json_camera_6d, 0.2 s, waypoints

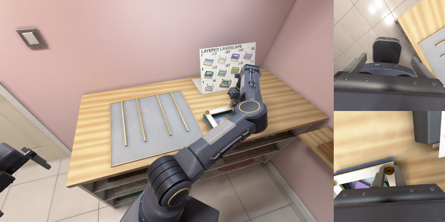R 397 -37 864, 0 67 74, 99 -10 8, 22. L -362 191 367, 0 67 74, 43 -67 61, 110. Base. Head -64 48. Camera 692, 0 -67 -74
{"right": {"position": [0.397, -0.037, 0.864], "rotation": [-0.127, -0.739, 0.662, 0.992, -0.096, 0.083], "gripper": 0.022}, "left": {"position": [-0.362, 0.191, 0.367], "rotation": [-0.903, -0.318, 0.290, 0.431, -0.668, 0.607], "gripper": 0.110}, "base": [0.000, 0.000, 0.000], "head": [-1.126, 0.833]}

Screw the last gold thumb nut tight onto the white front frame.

{"right": {"position": [0.396, -0.037, 0.864], "rotation": [0.346, -0.699, 0.626, 0.938, 0.255, -0.234], "gripper": 0.000}, "left": {"position": [-0.362, 0.191, 0.367], "rotation": [-0.903, -0.319, 0.290, 0.431, -0.668, 0.607], "gripper": 0.110}, "base": [0.000, 0.000, 0.000], "head": [-1.123, 0.834]}
